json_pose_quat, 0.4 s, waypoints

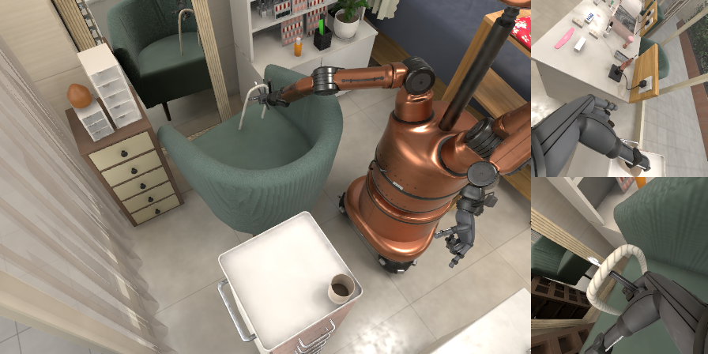R 446 -694 657, 76 -58 -30, -60 -45 -66, 50, tips 14 -25 96, 19 38 45, 4 37 42, -10 36 43. L 438 387 1049, 98 4 -20, 17 -71 68, 61, tips 13 11 103, 13 -89 104, 5 -36 62, -8 -34 56. Camera 1000 491 1971, -25 -49 -84, -87 49 -3
{"right": {"position": [0.446, -0.694, 0.657], "rotation": [0.031, -0.612, 0.525, -0.591], "gripper": 0.050, "thumb": [0.014, -0.025, 0.096], "index": [0.019, 0.038, 0.045], "middle": [0.004, 0.037, 0.042], "ring": [-0.010, 0.036, 0.043]}, "left": {"position": [0.438, 0.387, 1.049], "rotation": [0.225, 0.713, 0.306, 0.590], "gripper": 0.061, "thumb": [0.013, 0.011, 0.103], "index": [0.013, -0.089, 0.104], "middle": [0.005, -0.036, 0.062], "ring": [-0.008, -0.034, 0.056]}}

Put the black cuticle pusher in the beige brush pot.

{"right": {"position": [0.441, -0.671, 0.653], "rotation": [0.028, -0.612, 0.525, -0.591], "thumb": [0.015, -0.025, 0.096], "index": [0.019, 0.039, 0.044], "middle": [0.004, 0.038, 0.042], "ring": [-0.010, 0.037, 0.043]}, "left": {"position": [0.438, 0.386, 1.049], "thumb": [0.013, 0.011, 0.104], "index": [0.013, -0.088, 0.104], "middle": [0.006, -0.036, 0.062]}}
